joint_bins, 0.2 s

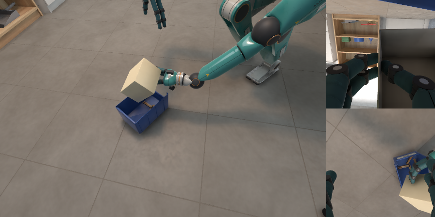R joints 88 72 -40 113 75 -96 -33, 560 -238 400, 0 0 -100, 0 100 0, 126, tips 0 -75 146, 12 74 147, -12 74 147. L joints 77 -2 6 28 -52 39 -57, 691 -114 219, 67 -74 -6, 74 67 1, 0, tips 0 7 145, 12 -8 146, -12 -6 146. Torso joints 14. Camera 896 418 763, -25 -50 -83, -84 53 -6

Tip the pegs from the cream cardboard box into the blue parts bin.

128 128 128 128 128 128 128 255 128 128 128 128 128 128 128 128 128 127 129 124 132 126 124 134 0 128 128 128 128 128 128 128 128 128 128
